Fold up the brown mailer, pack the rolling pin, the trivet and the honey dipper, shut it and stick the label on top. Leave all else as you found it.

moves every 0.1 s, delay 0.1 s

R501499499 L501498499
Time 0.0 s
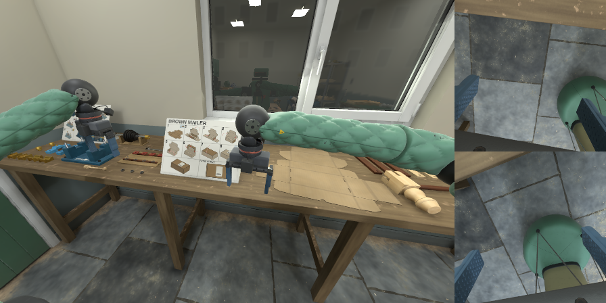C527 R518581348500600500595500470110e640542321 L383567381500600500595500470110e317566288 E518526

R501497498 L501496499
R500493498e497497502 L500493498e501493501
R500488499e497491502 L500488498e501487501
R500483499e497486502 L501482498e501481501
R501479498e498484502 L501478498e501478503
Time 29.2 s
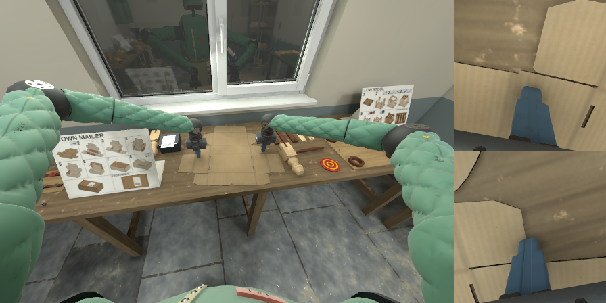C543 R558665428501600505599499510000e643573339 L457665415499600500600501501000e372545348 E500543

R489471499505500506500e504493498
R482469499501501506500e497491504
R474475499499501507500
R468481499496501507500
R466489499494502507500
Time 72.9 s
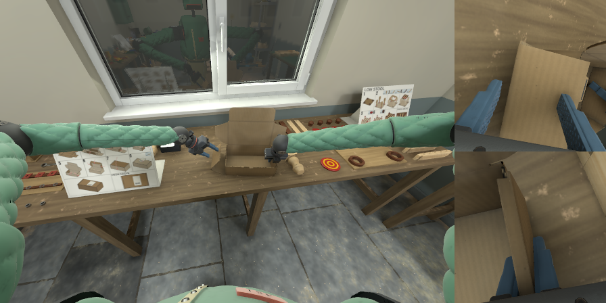C543 R565661404502592540600499498009e661550327 L483647405567570523572431499063e346564328 E500543

L528494499507494500500e517506515
L528492499507495506496e519515515
L528493498507494512500e525517519
L525495498506495516500e531505525
L520498499504498518500
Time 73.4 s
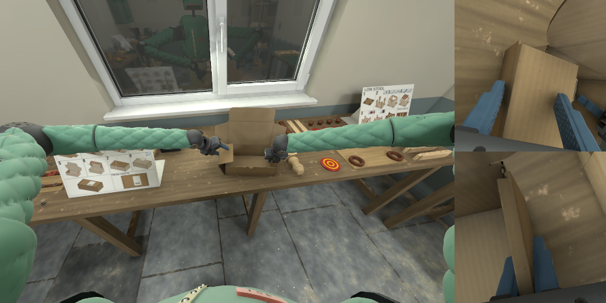C543 R565661404502592540600499498009e661550327 L498644405558572539578438498056e354569334 E500543

L514503499501499519500
L511505499500500520500
L507508499501500520496
L502511499501500520500e538484524
L498514499500500520487
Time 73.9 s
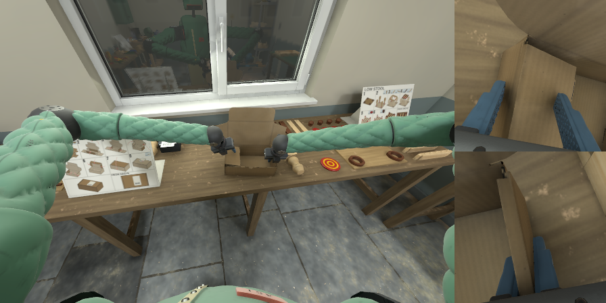C543 R565661404502592540600499498009e660550327 L504647405530586542595469497055e370563347 E500543

L496515499500500520500
L494523499500500518490
L489530500500500514482e525507511
L489527500500500508490e512510505
L489516499500500503490e503507501
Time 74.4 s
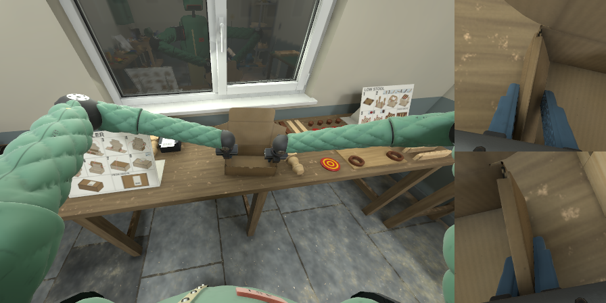C543 R565661404502592540600499498009e660551327 L501656406503590543600498497024e385558356 E500543

L492506499500500501482
L494501499
L497503499
L497507499499500500500
L497512499
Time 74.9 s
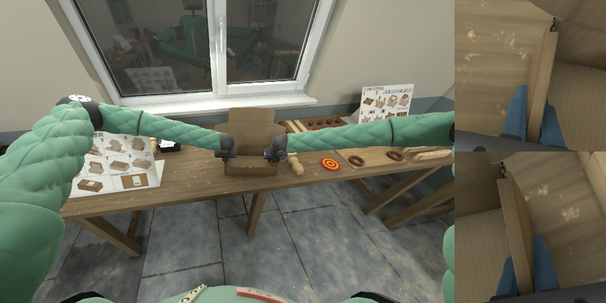C543 R564661404502592540600499498009e660550327 L499659405501590543600500497009e386559356 E500543

L497517499
L497522499
L497527499
L497527499499500500508
L497526499
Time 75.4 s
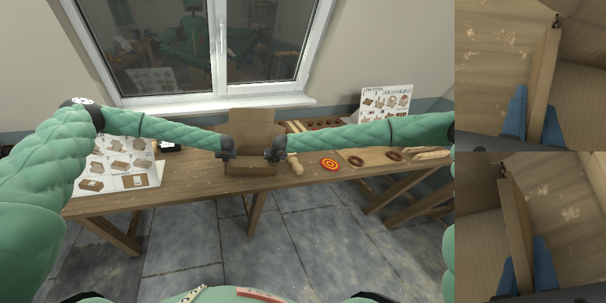C543 R565662405502592540600499498009e660551329 L499661407501590543600500498009e386561357 E500543

hold
hold
hold
hold
hold
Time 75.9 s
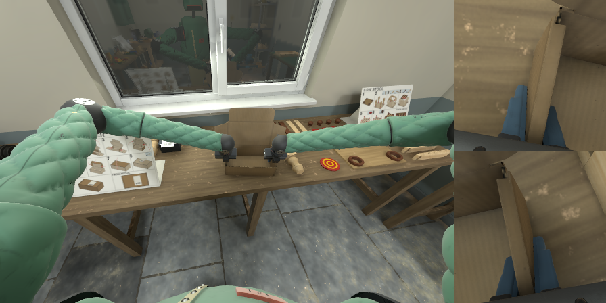C543 R565661405502592540600499498009e659551329 L499662406501592539600500498009e386562357 E500543

hold
hold
hold
hold
R499513500504500500508 L499519502
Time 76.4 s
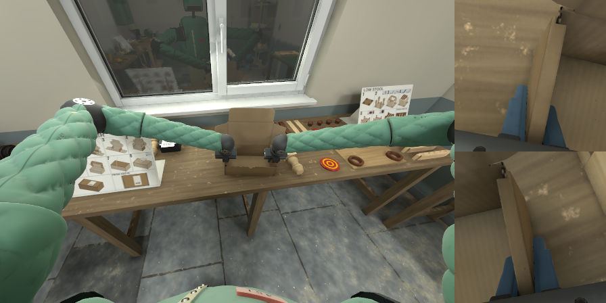C543 R565661405502592540600499498009e660551329 L499662406501592539600500498009e387562357 E500543

R498519499504501501513 L500519502504501500513
R498521499 L501519502
hold
hold
R500516500 L499517502e507510502
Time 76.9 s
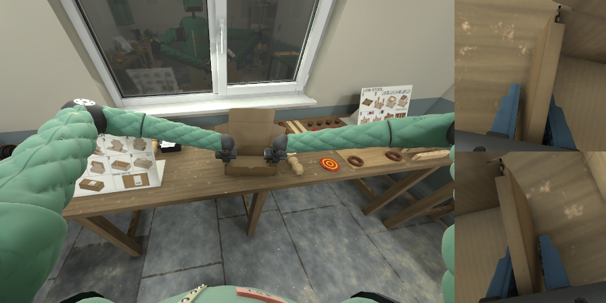C543 R564663406499592538600502498022e660552329 L500662407502592538600499497022e387562358 E500543

R500509499e498507503 L499509501e506505502
R500500498506501498522e500502500 L499501499506499501522e502500501
R500492496 L499492498
R500485494 L499486496
R499486494 L499486495
